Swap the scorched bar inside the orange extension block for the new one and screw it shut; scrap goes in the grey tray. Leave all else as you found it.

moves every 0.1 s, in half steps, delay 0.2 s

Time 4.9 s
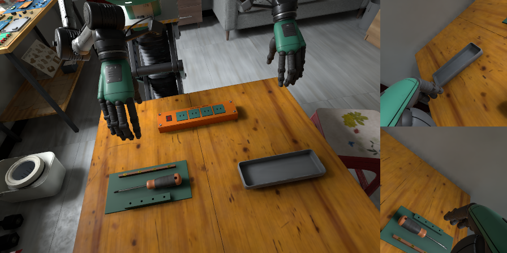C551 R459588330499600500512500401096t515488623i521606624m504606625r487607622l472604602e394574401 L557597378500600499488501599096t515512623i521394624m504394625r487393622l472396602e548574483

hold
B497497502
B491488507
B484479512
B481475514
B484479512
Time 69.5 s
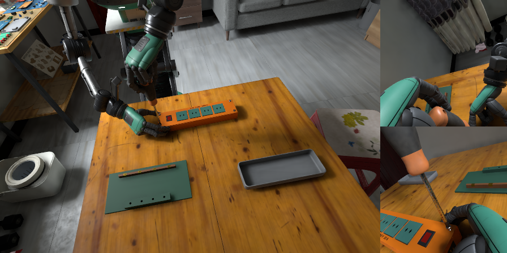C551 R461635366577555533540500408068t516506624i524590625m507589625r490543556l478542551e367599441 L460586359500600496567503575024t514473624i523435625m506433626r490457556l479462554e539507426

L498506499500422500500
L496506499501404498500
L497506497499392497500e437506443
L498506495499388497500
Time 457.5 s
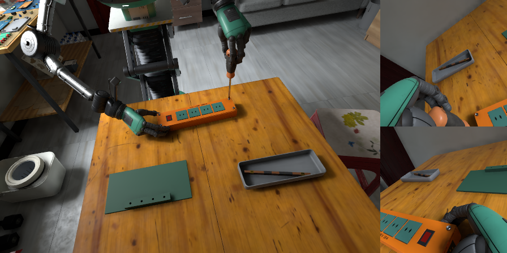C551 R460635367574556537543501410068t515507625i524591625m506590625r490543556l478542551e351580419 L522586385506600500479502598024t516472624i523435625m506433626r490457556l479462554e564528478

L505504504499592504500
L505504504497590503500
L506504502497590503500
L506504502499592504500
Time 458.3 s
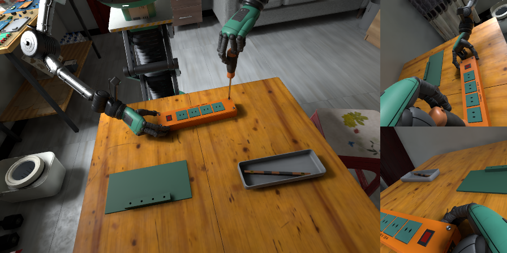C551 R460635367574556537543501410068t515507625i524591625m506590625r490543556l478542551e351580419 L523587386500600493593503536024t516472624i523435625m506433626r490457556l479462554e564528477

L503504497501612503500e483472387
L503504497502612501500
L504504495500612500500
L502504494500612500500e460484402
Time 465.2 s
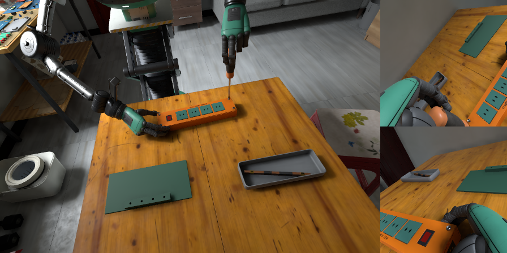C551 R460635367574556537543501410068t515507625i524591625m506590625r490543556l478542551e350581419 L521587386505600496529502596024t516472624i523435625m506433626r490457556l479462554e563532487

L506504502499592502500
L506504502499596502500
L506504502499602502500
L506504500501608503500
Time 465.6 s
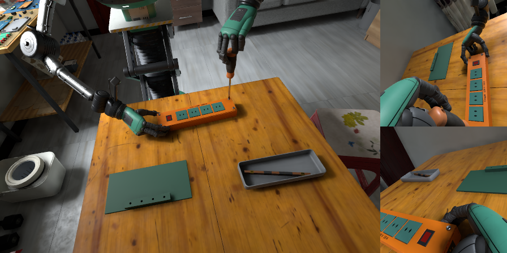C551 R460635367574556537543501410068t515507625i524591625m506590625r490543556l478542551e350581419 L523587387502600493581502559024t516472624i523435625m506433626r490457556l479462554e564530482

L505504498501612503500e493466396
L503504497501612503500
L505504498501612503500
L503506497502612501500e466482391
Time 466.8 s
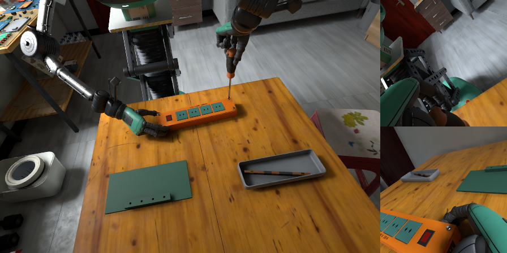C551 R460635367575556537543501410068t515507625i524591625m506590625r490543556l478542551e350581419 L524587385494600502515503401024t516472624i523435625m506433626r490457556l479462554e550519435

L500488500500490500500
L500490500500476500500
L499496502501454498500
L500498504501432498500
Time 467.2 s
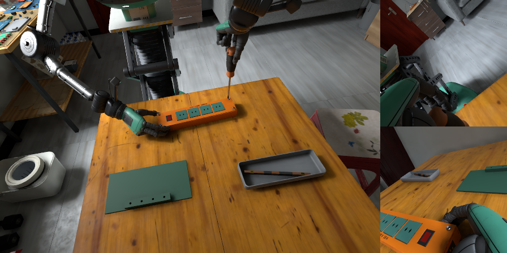C551 R460635367574556537543501410068t515507625i524591625m506590625r490543556l478542551e350581419 L524585385493600502518503402024t516472624i523435625m506433626r490457556l479462554e550519435

L500500506500410500500e533506557
L500500506500396500500
L498498506500386500500
L496498505500382500500e541514603
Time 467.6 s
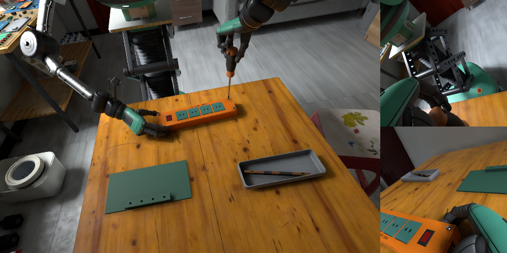C551 R460635367574556537543501410068t515507625i524591625m506590625r490543556l478542551e350580419 L524585386495600498576503435024t516472624i523435625m506433626r490457556l479462554e556520445

L494498504498382499500
L492498503498384499500
L492498503497384501500
L493498501497384501500
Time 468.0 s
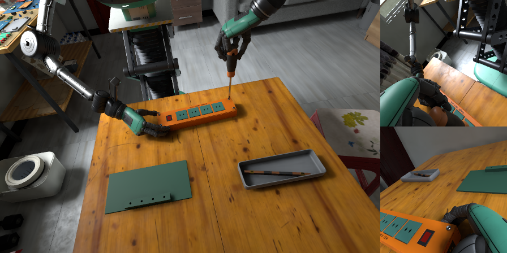C551 R460635367574556537543501410068t515507625i524591625m506590625r490543556l478542551e350580419 L523586386498600495600502502024t516472624i523435625m506433626r490457556l479462554e563524466

L494498500498390499500
L493498497498398499500
L493498497498406499500
L494498498498408499500e493512527
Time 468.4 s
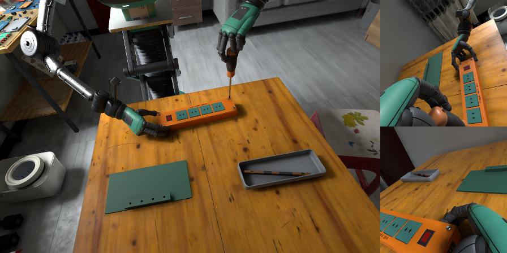C551 R460635367574556537543502410068t515507625i524591625m506590625r490543556l478542551e350580419 L522586386502600495564503577024t516472624i523435625m506433626r490457556l479462554e563530484

L496498499499410497500
L497498497499408497500
L497498492499406497500
L499498493499400497500
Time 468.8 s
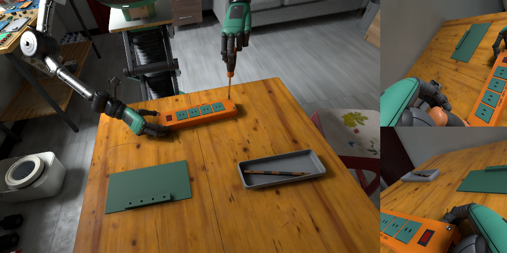C551 R460635367574556537543502410068t515507625i524591625m506590625r490543556l478542551e350581419 L522586386505600497505502600024t516472624i523435625m506433626r490457556l479462554e563531486

L499498491500392496500e504462389
L501498492500386496500e490452364
L506494491500382494500e473450353
L504498495502384494500e461458361
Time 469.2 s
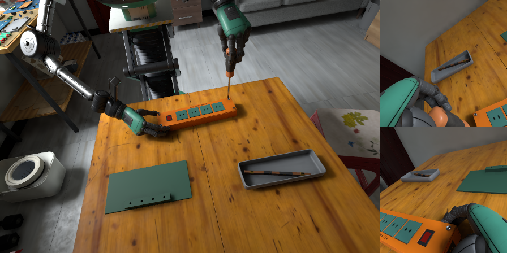C551 R460635367574556537543502410068t515507625i524591625m506590625r490543556l478542551e350580419 L522586384505600501435503576024t516472624i523435625m506433626r490457556l479462554e563524467

L503496497501388496500
Rt501530496 L503496497501394496500e455484402
L503498499503408497500
L503498499503426497500e471492449
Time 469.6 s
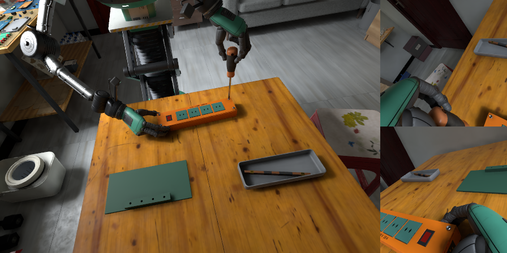C551 R460635367574556537543501410068t515507625i524591625m506590625r490543556l478542551e350580419 L523585384503600504401503517024t516472624i523435625m506433626r490457556l479462554e556519444

L502498501503446499500e479490468
L502498501501464498500e483484478
L502498501501482498500
hold
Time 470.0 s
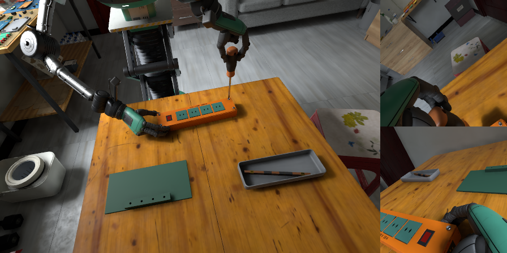C551 R460635367574556537543501410068t515507625i524591625m506590625r490543556l478542551e350580419 L523585384502600506403503476024t516472624i523435625m506433626r490457556l479462554e551517436

hold
L500504500502502501500
L501508498
L501510498502502501500
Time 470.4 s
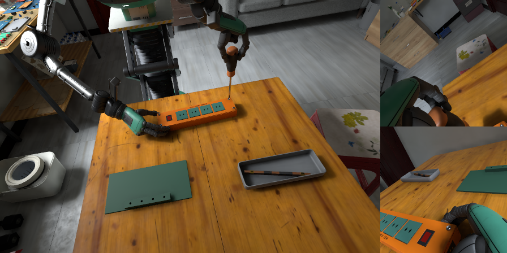C551 R460635367574556537543501410068t515507625i524591625m506590625r490543556l478542551e350580419 L523586384502600507404504474024t516472624i523435625m506433626r490457556l479462554e550517436

L500508500
hold
hold
L500506500500510500500
L500506500500520500500
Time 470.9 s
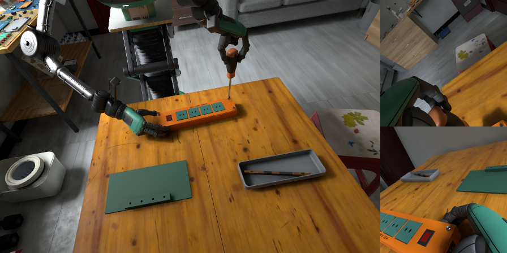C551 R460635367574556537543501410068t515507625i524591625m506590625r490543556l478542551e351580419 L523587384502600507403504474024t516472624i523435625m506433626r490457556l479462554e550517435

L497504501499536502500
L497504503499550502500
L497504503500566500500e522494537
L496504505500580500500
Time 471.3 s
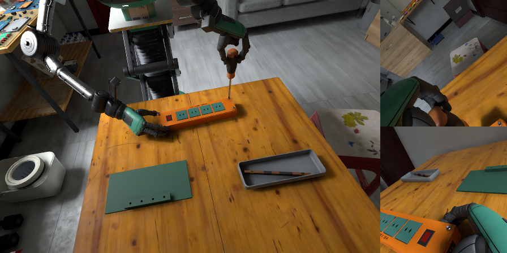C551 R460635367574556537543501410068t515507625i524591625m506590625r490543556l478542551e351580419 L523587383503600506400503492024t516472624i523435625m506433626r490457556l479462554e552517439

L493504506499594502500
L493504506501606503500
L494504509499610502500
L496506509499612502500
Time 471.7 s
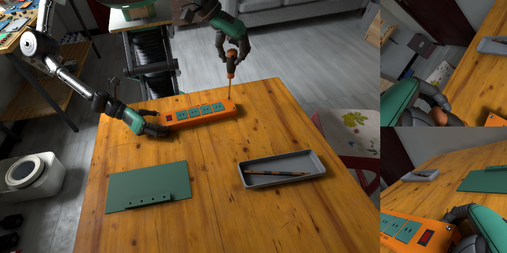C551 R460635367574556537543501410068t515507625i524591625m506590625r490543556l478542551e350581419 L522587384506600504417503556024t516472624i523435625m506433626r490457556l479462554e559519453

L496504509499612502500
L496504509499612502500
L499506508499606502500
L503506508499598504500
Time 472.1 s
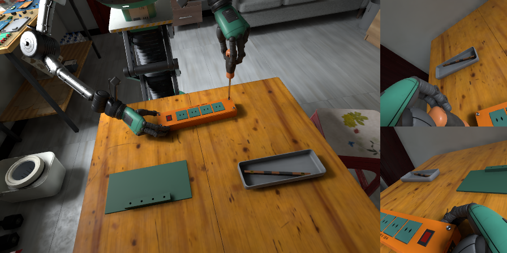C551 R460635367574556537543501410068t515507625i524591625m506590625r490543556l478542551e350581419 L521587385507600500471502596024t516472624i523435625m506433626r490457556l479462554e564528478

L506504507499594504500
L506504507499590504500
L505506504499590504500
L505504504499592504500
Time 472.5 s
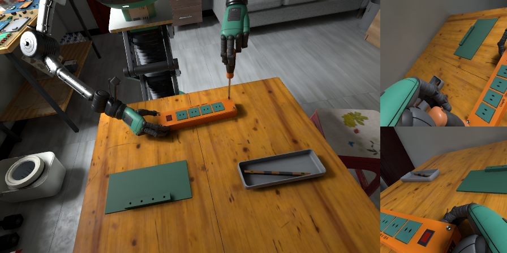C551 R460635367574556537543501410068t515507625i524591625m506590625r490543556l478542551e350581419 L522587386505600496538502593024t516472624i523435625m506433626r490457556l479462554e563532487

L506504502499596502500
L506504502499602502500
L506504500499608502500
L507504499501612503500e493466396
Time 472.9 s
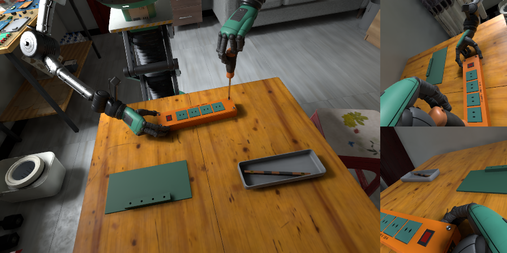C551 R460635367574556537543501410068t515507625i524591625m506590625r490543556l478542551e350581418 L523587387501600493586502551024t516472624i523435625m506433626r490457556l479462554e564528478

L507504499501612503500
L508504497501612503500
L506504496502612501500e466480391
L504504495500612500500
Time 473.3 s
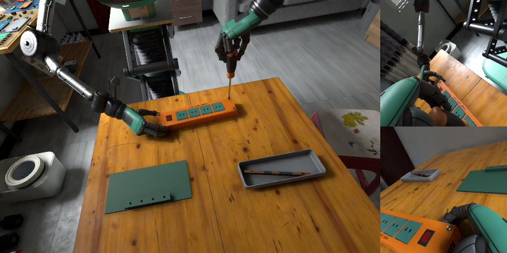C551 R460635367574556537543501410068t515507625i524591625m506590625r490543556l478542551e350580419 L524587387495600494597503477024t516472624i523435625m506433626r490457556l479462554e561523457

L503504493500612500500
L502504494502602501500e459488425
L500504494503590499500
L501504496501570498500
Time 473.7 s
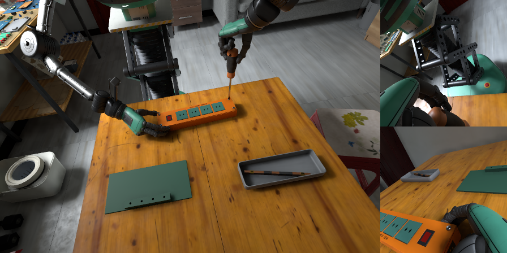C551 R460635367574556537543501410068t515507625i524591625m506590625r490543556l478542551e350580419 L525587386492600500546503411024t516472624i523435625m506433626r490457556l479462554e553520440

L499504497500552500500
L500496500500528500500
L500488500
L500488500501490498500
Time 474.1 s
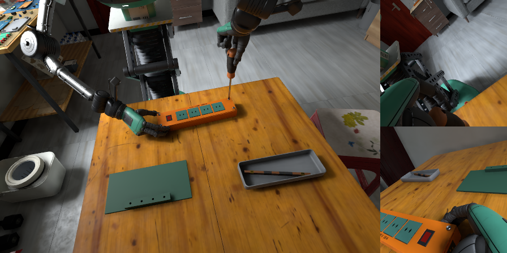C551 R460635367574556537543501410068t515507625i524591625m506590625r490543556l478542551e350580419 L525587385493600503512503401024t516472624i523435625m506433626r490457556l479462554e550519434

L499492502500476500500
L499498504500454500500e513498520
L500498506500434500500
L500498506500410500500
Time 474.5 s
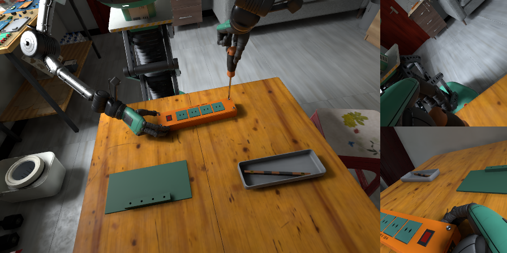C551 R460635367574556537543502410068t515507625i524591625m506590625r490543556l478542551e350580419 L525585385493600502526503404024t516472624i523435625m506433626r490457556l479462554e551519436

L497498507500394500500e541512575
L495498507500386500500e542510593
L495498507500384500500e540512604
L494498504500382500500e533520615
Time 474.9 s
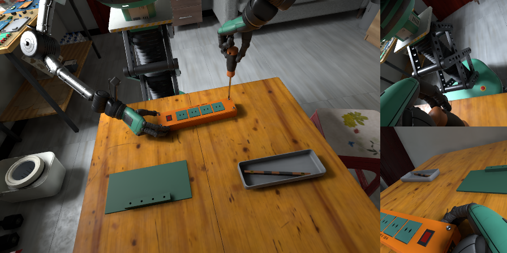C551 R460635367574556537543502410068t515507625i524591625m506590625r490543556l478542551e350580419 L524585386494600498576503435024t516472624i523435625m506433626r490457556l479462554e558521450

L492498503500382500500
L492498503498382499500
L491500501498384499500
L490498498498390499500
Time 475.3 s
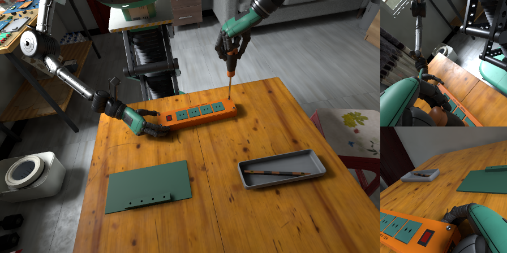C551 R460635367574556537543501410068t515507625i524591625m506590625r490543556l478542551e350580419 L523586387499600494598502522024t516472624i523435625m506433626r490457556l479462554e564526472

L493498497498398499500
L493498497498406499500e491522550
L494498498498408499500
L493496495499410497500
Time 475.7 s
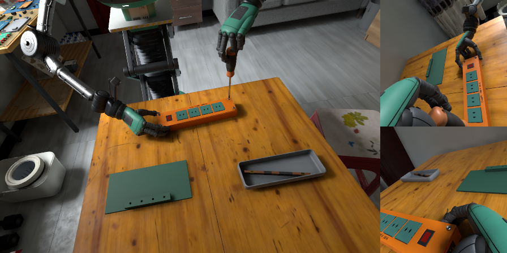C551 R460635367574556537543502410068t515507625i524591625m506590625r490543556l478542551e350580419 L522586387503600495565502576024t516472624i523435625m506433626r490457556l479462554e563531486

L496498494499408497500
L497498492497406497500
L499498491499400497500
L501498492500392496500
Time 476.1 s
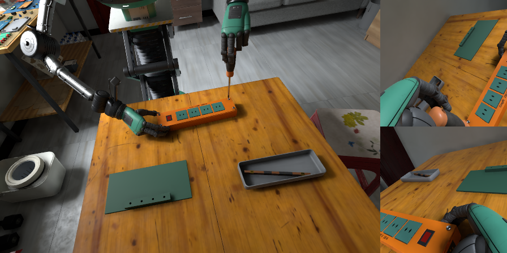C551 R460635367574556537543502410068t515507625i524591625m506590625r490543556l478542551e350580419 L521586386505600497506502600024t516472624i523435625m506433626r490457556l479462554e563530484

L502498490500386496500e489452362
L504496491500382496500e474452356
L506494491502384494500e461456361
L504496495502386494500e454466378
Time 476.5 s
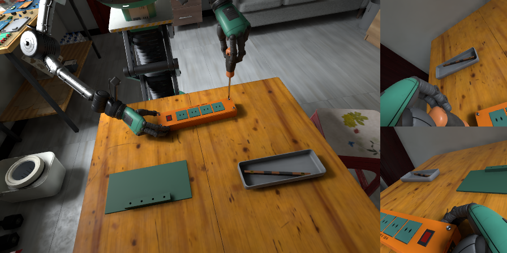C551 R460635367574556537543502410068t515507625i524591625m506590625r490543556l478542551e350580419 L522586384505600502428503569024t516472624i523435625m506433626r490457556l479462554e562522460

L503498497501394496500
L505498498501408496500
L504498500503428497500e469488449
L503496499503446499500
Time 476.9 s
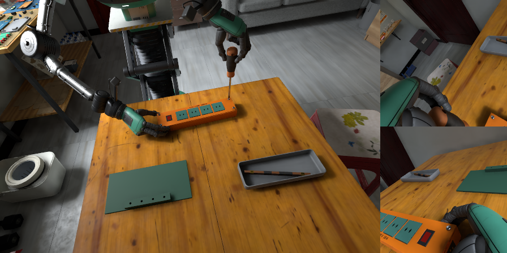C551 R460635367574556537543501410068t515507625i524591625m506590625r490543556l478542551e350580419 L523585384503600505401503510024t516472624i523435625m506433626r490457556l479462554e554519441

L502496501501464498500e483486478
L500498500500482500500
hold
L500500500
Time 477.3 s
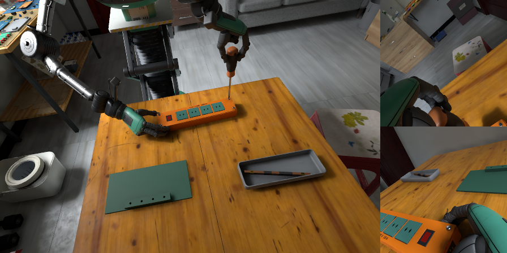C551 R460635367574556537543502410068t515507625i524591625m506590625r490543556l478542551e350580419 L523585384502600507403504475024t516472624i523435625m506433626r490457556l479462554e550516436

hold
hold
L499500502500498500500
L499504504
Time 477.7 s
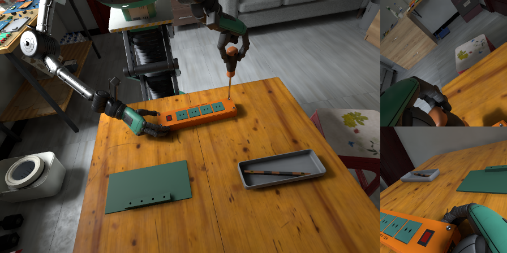C551 R460635367574556537543502410068t515507625i524591625m506590625r490543556l478542551e350580419 L523585383502600507403503475024t516472624i523435625m506433626r490457556l479462554e550516436

L499506504500498500500
L499508502
L500508500
L500508500
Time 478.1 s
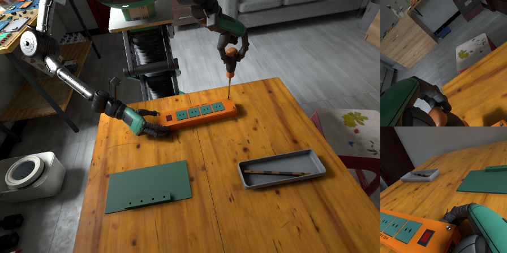C551 R460635367574556537543502410068t515507625i524591625m506590625r490543556l478542551e350580419 L523587384502600507404503473024t516472624i523435625m506433626r490457556l479462554e550517435

hold
hold
L500506500500508500500
L500506500500520500500
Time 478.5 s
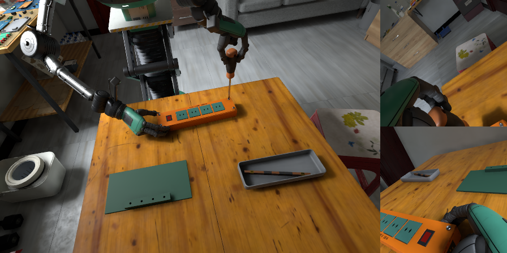C551 R460635367574556537543501410068t515507625i524591625m506590625r490543556l478542551e350580419 L523587384502600506404503473024t516472624i523435625m506433626r490457556l479462554e550517435

L499506502500536500500
L499506504500550500500
L497506503500566500500
L497506503501580503500e531498556
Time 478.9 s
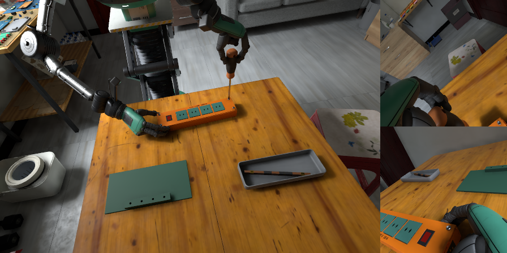C551 R460635367574556537543501410068t515507625i524591625m506590625r490543556l478542551e350580419 L523587384504600506400504495024t516472624i523435625m506433626r490457556l479462554e552517438

L496506505501594503500
L495506507499606502500
L495506507499612502500
L496506509499612502500
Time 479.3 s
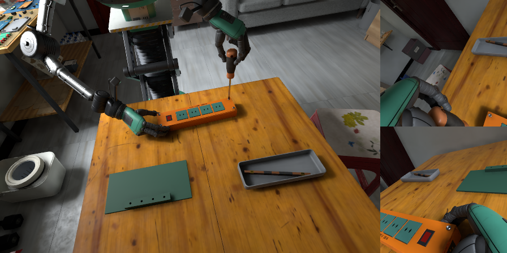C551 R460635367575556537543501410068t515507625i524591625m506590625r490543556l478542551e350580419 L522587384506600502422503563024t516472624i523435625m506433626r490457556l479462554e559518453

L499506508499612502500
L499506508499612502500
L501506507499604502500
L503506508499596502500
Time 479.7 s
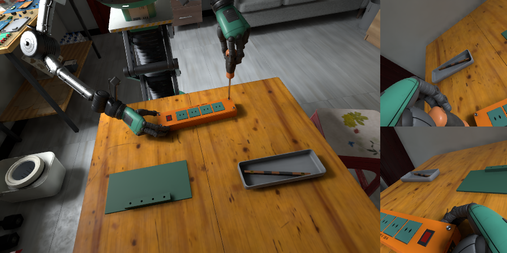C551 R460635367574556537543501410068t515507625i524591625m506590625r490543556l478542551e350580419 L521587385507600499479502598024t516472624i523435625m506433626r490457556l479462554e564528478

L504506506499590504500
L505506504499588504500
L507506503499590504500
L506506502499592502500
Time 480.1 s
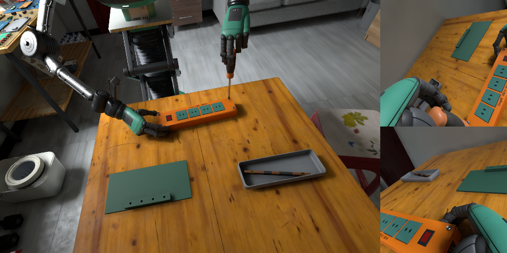C551 R460635367574556537543501410068t515507625i524591625m506590625r490543556l478542551e350580419 L522587386504600495542502591024t516472624i523435625m506433626r490457556l479462554e563532487

L506506502499596502500
L506506502499600502500
L506506500500606504500
L507506499501612503500
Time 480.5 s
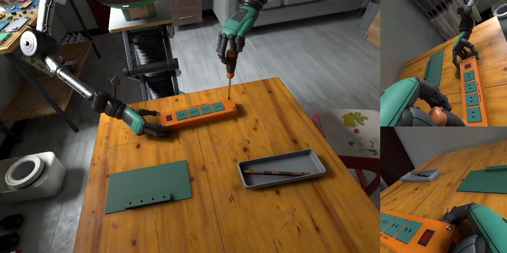C551 R460635367574556537543501410068t515507625i524591625m506590625r490543556l478542551e350580419 L523587387501600493589503546024t516472624i523435625m506433626r490457556l479462554e564528479

L505506498501614503500e485470388
L504506495499612502500
L504506495500612500500
L504506495502612501500e459482397
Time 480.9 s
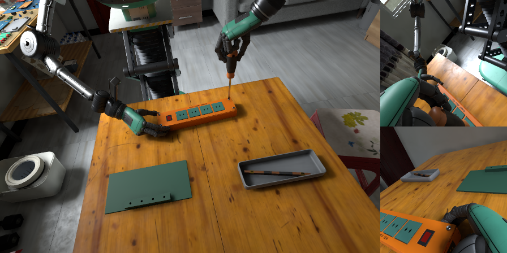C551 R460635367574556537543502410068t515507625i524591625m506590625r490543556l478542551e350581419 L524587386495600495596503471024t516472624i523435625m506433626r490457556l479462554e561523458

L504506495503612499500
L502506494501604498500
L500506496500592500500
L500506496502572501500e473490461
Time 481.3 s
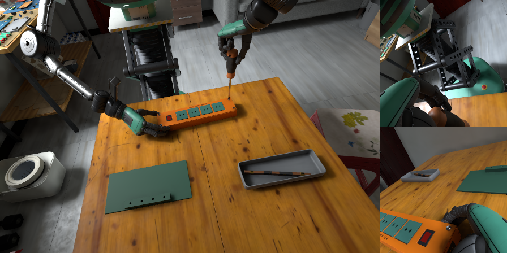C551 R460635367574556537543501410068t515507625i524591625m506590625r490543556l478542551e350580419 L524587386493600500542503409024t516472624i523435625m506433626r490457556l479462554e553521440

L501504496503554499500
L501498498501532498500
L500490500500512500500
L499488502500492500500
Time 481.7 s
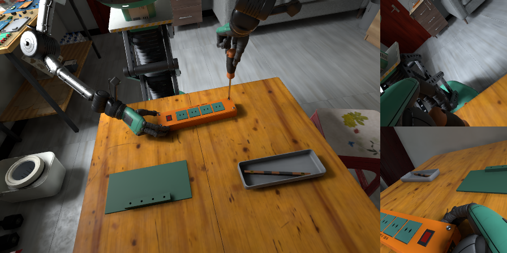C551 R460635367574556537543502410068t515507625i524591625m506590625r490543556l478542551e350580419 L524587385494600503511504401024t516472624i523435625m506433626r490457556l479462554e549519434

L499490502500478500500
L499496502501456498500
L501500503499434497500
L500500504500412500500e532504554
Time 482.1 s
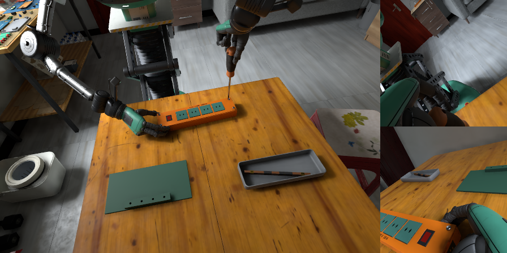C551 R460635367574556537543502410068t515507625i524591625m506590625r490543556l478542551e350580419 L524586385494600502526504404024t516472624i523435625m506433626r490457556l479462554e551519436

L499500508500396500500
L497498507500386500500
L495498507500384500500e542514605
L496498505498382499500e535514611
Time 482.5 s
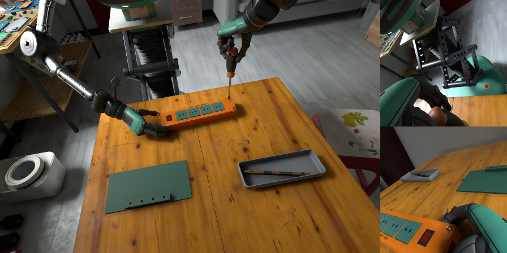C551 R460635367574556537543502410068t515507625i524591625m506590625r490543556l478542551e350580419 L524586386495600497587503451024t516472624i523435625m506433626r490457556l479462554e558521449

L494498504498382499500
L492498503497382501500
L493498501497384501500
L494498500498390499500
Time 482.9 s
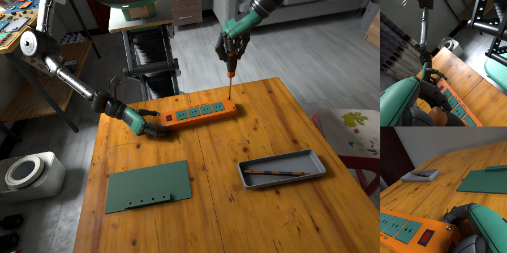C551 R460635367574556537543502410068t515507625i524591625m506590625r490543556l478542551e350580419 L523586387499600495598502521024t516472624i523435625m506433626r490457556l479462554e564526472

L492498499498398499500
L493498497498404499500
L494498498498408499500
L495498496499410497500
